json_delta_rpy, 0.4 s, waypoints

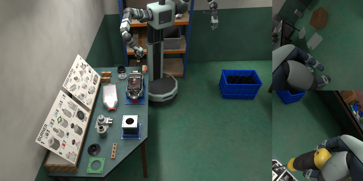R 518 -456 1126, -2 -9 -100, 42 90 -9, 22, tips 12 20 104, 20 58 106, 5 52 104, -8 36 47. L 453 331 1151, -1 1 -100, -95 30 1, 5, tips 13 -26 104, 13 -52 106, 5 -36 63, -9 -34 56. Base. Camera 1854 -951 2060, -70 23 -68, 38 92 -7

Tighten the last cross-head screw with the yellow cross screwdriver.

{"right": {"position": {"x": 1.5, "y": -0.7, "z": 4.2}, "rotation": {"roll": 0.7, "pitch": -1.7, "yaw": 0.2}, "grip": 0.09, "thumb": {"thumb_x": 1.8, "thumb_y": 20.6, "thumb_z": -6.5}, "index": {"index_x": -2.6, "index_y": -16.6, "index_z": -5.2}, "middle": {"middle_x": -0.3, "middle_y": -4.0, "middle_z": -1.3}, "ring": {"ring_x": 0.0, "ring_y": 0.0, "ring_z": -0.1}}, "left": {"position": {"x": 1.0, "y": -1.6, "z": 0.2}, "rotation": {"roll": 0.1, "pitch": 0.1, "yaw": 0.0}, "grip": 0.07, "thumb": {"thumb_x": -0.1, "thumb_y": 0.8, "thumb_z": 0.6}, "index": {"index_x": -0.3, "index_y": -0.3, "index_z": -0.4}, "middle": {"middle_x": -0.1, "middle_y": -0.3, "middle_z": 0.2}, "ring": {"ring_x": 0.0, "ring_y": 0.0, "ring_z": 0.1}}, "base": {"forward": 0.1, "left": 0.0, "turn_left": 0.0}}
